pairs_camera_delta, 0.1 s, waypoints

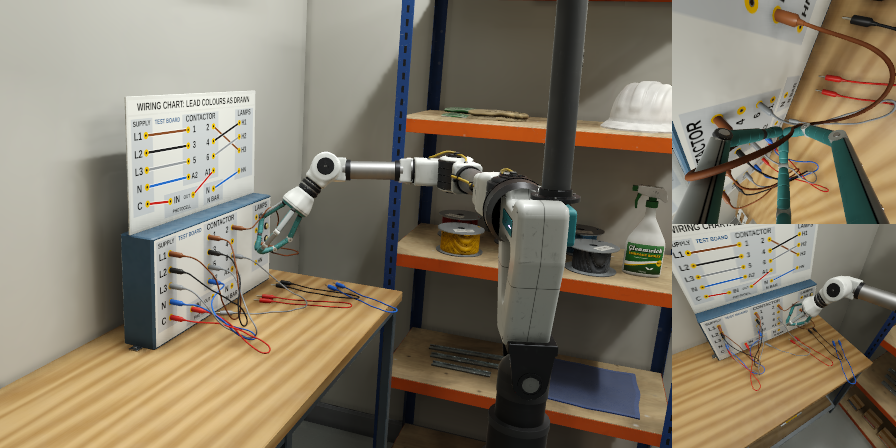R -208 71 1790, -63 78 2, 72 59 -36, 1, tips 0 -9 196, 5 2 196, -5 2 196. Base. Camera 1525, 5 -97 -24

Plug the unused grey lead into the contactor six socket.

position x=+39 y=+2 z=-28 rotation rx=+7.0 ry=-2.3 rz=-14.3 grip=+1 thumb thumb_x=+0 thumb_y=-1 thumb_z=+2 index index_x=+1 index_y=+1 index_z=+2 middle middle_x=+0 middle_y=+1 middle_z=+2 | base forward=+0 left=+0 turn_left=+0.0
